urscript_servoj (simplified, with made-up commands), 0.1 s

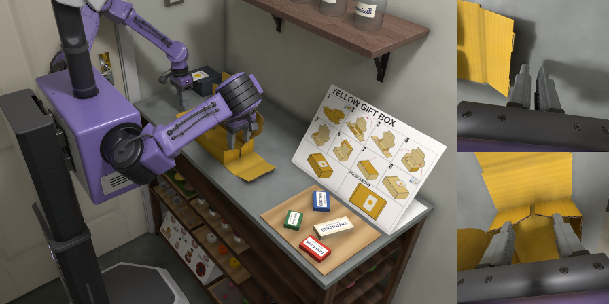R joints 124 20 44 98 -37 -63 -21, 501 -81 72, 1 9 -100, -100 -2 -1, 56. L joints 138 34 15 105 -29 -52 38, 492 276 51, 0 -11 -99, -2 99 -11, 12. Torso joints 729. Base. Camera -228 -1040 980, 46 64 -62, 82 -58 1
right: servoj([2.1589, 0.3463, 0.7722, 1.7041, -0.6513, -1.0966, -0.3669])
right: rq_move(104)
left: servoj([2.4163, 0.5863, 0.2610, 1.8266, -0.5087, -0.9134, 0.6617])
left: rq_move(221)
set_torso([0.729])
set_base([0.000, 0.000, 0.0000])

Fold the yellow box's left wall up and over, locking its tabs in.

right: servoj([2.1357, 0.3412, 0.7676, 1.6891, -0.6539, -1.0927, -0.3767])
right: rq_move(102)
left: servoj([2.3342, 0.5409, 0.2810, 1.8091, -0.5326, -0.8378, 0.6686])
set_base([0.000, 0.000, 0.0004])
